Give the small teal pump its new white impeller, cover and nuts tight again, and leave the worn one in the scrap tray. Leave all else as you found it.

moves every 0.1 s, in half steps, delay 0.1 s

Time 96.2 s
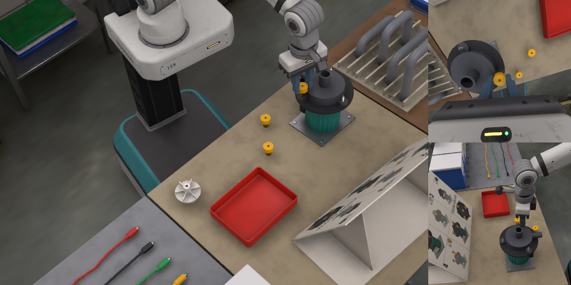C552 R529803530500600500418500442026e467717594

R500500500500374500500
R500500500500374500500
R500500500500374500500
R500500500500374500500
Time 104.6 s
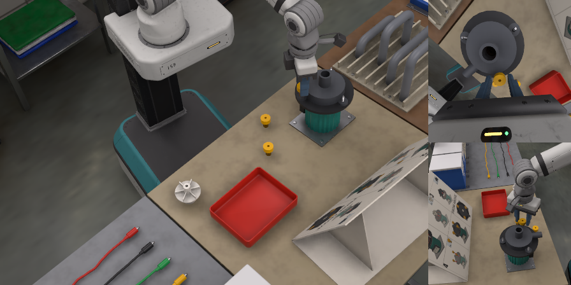C552 R529803530500600500514500401035e467717594

R500500500500626500500
R500500500500626500500
R500498500500624500500
R500500500500624500500
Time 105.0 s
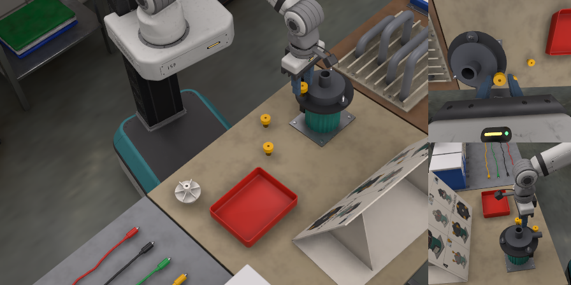C552 R529803530500600500423500436035e467717594

R500500500500626500500
R500500500500626500500
R500500500500626500500
R499500502500626500500
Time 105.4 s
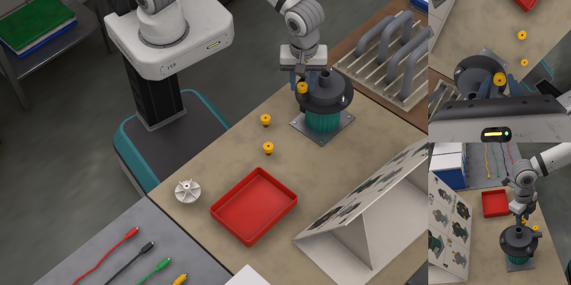C552 R529803530500600500402500520035e467717594

R499500502498624499500
R500498500498624499500
R500498500500626500500
R500500500500626500500
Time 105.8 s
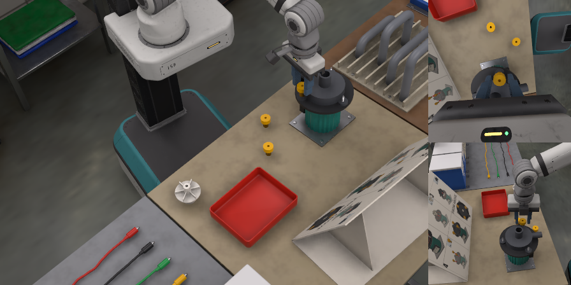C552 R529803530500600500454500589035e467717594

R500500500500614500481
R500498500500560500500
R500498500500494500500
R500500500500434500500
